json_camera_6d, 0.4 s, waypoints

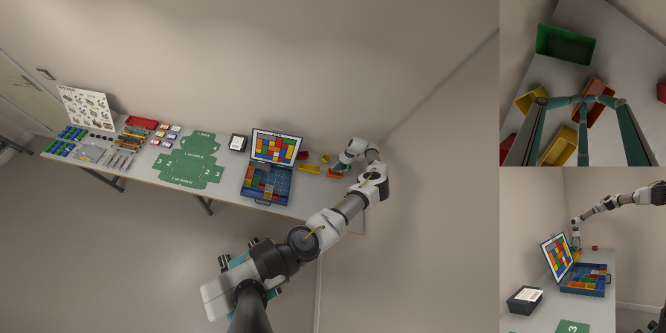R 588 25 1234, 0 49 87, -22 85 -48, 0, tips 0 -7 199, 5 4 199, -4 4 199. Base. Head -25 60. Camera 1980, -1 -49 -87
{"arm": {"position": [0.588, 0.025, 1.234], "rotation": [0.975, 0.192, -0.114, -0.223, 0.850, -0.477], "gripper": 0.000, "thumb": [0.000, -0.007, 0.199], "index": [0.005, 0.004, 0.199], "middle": [-0.004, 0.004, 0.199]}, "base": [0.000, 0.000, 0.000], "head": [-0.441, 1.053]}

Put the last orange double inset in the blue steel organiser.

{"arm": {"position": [0.580, -0.004, 1.183], "rotation": [0.975, 0.197, -0.106, -0.224, 0.855, -0.468], "gripper": 0.018, "thumb": [0.000, 0.011, 0.192], "index": [-0.015, -0.008, 0.189], "middle": [0.016, -0.010, 0.189]}, "base": [0.000, 0.000, 0.000], "head": [-0.441, 1.053]}
